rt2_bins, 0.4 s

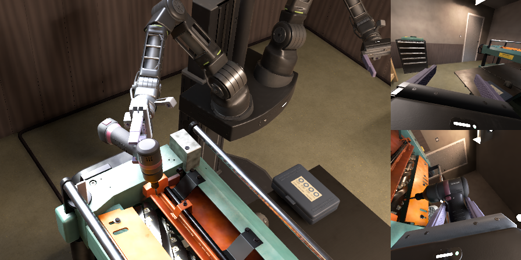R 190 -782 297, 60 -80 5, -14 -5 99, 54. L 456 275 128, 76 -63 -14, -65 -75 -15, 110. Camera 858 -1438 1269, -43 58 -69, 76 64 7

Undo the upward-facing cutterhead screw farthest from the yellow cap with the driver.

0 130 128 127 105 155 153 152 128 128 128 128 128 128 0
